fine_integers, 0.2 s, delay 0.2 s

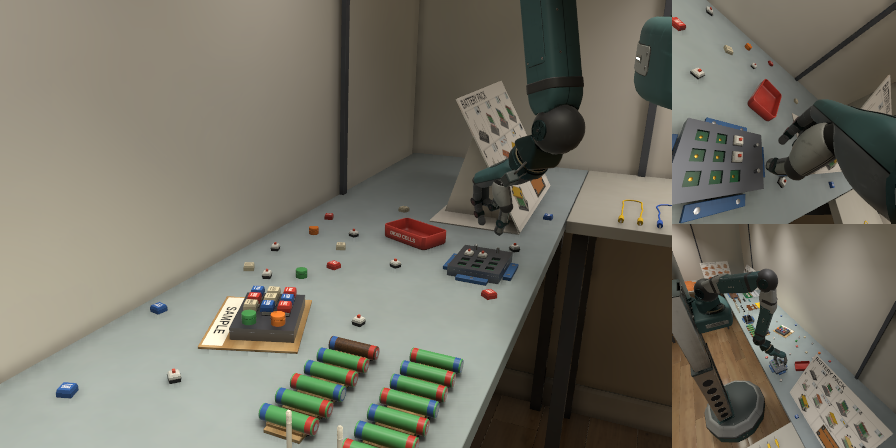R 353 -276 71, 2 -18 -98, 81 -57 12, 16, tips 15 25 125, 15 68 126, 6 44 75. Base. Camera 163 833 426, 39 -87 -31, -91 -41 1
35292,-27559,7056,26402,13522,-1024,1599,1499,2511,12461,1494,6816,12584,636,4405,7454,0,0,0

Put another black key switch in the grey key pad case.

31891,-33639,5270,28971,10975,-954,1622,1517,2496,12459,1481,6850,12583,628,4400,7414,3,0,2
